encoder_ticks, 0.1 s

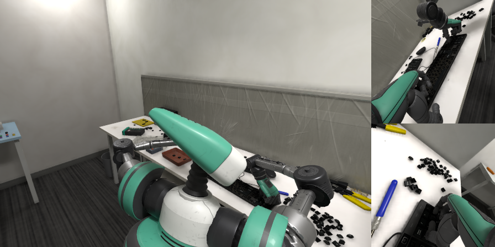R joints 122 16 -116 77 97 -102 162, 583 -127 13, 5 7 -100, -27 -96 -8, 10, tips 17 29 105, 18 64 107, 7 45 65, -10 43 57, -22 41 52. L joints 121 70 -100 114 97 -53 -3, 545 196 86, 0 -1 -100, -70 71 0, 27, tips 17 -18 107, 17 -75 108, 6 -43 74, -10 -40 66, -21 -39 59. Torso joints 108. Base. Camera -279 -254 702, 76 56 -33, 58 -81 -1
3437,2234,725,2928,3149,890,3892,10,17,29,105,18,64,107,7,45,65,-10,43,57,-22,41,52,3423,2848,915,3344,3148,1444,2018,27,17,-18,107,17,-75,108,6,-43,74,-10,-40,66,-21,-39,59,108,0,0,2048

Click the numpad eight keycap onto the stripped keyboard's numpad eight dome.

3439,2234,726,2927,3150,887,3890,11,18,28,107,18,64,108,7,44,65,-10,42,57,-21,40,53,3423,2848,915,3344,3148,1444,2017,27,16,-18,107,17,-75,108,6,-43,74,-10,-41,65,-21,-39,59,108,0,0,2048
